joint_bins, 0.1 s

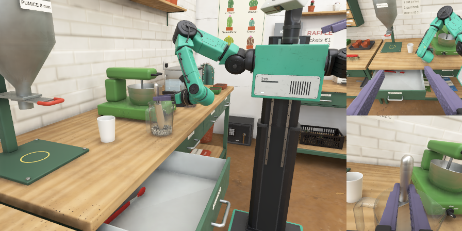R joints -19 122 -16 132 -131 115 149, 211 -514 1026, -17 -98 -14, -99 16 7, 16. L joints 62 48 -18 99 -57 86 -30, 383 80 1289, 7 -93 -35, -100 -8 3, 80. Torso joints 763. Camera 1154 -49 1246, -89 -37 -28, -38 92 0

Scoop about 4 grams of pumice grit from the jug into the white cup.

134 133 124 130 135 119 124 0 127 128 128 129 128 128 128 255 129
